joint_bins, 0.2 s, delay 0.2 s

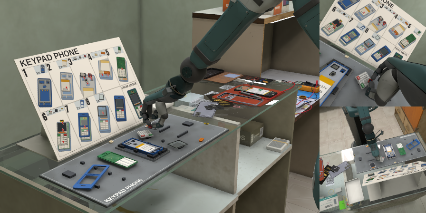R joints 7 31 109 -1 15, 650 -49 33, 10 15 -98, 94 -33 4, 1, tips 18 35 106, 19 56 108, 6 44 68. Torso joints 675. Camera 74 1033 534, 43 -84 -33, -89 -45 -1

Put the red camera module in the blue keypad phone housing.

120 131 125 128 126 0 129 129 128 129 127 127 128 128 127 128
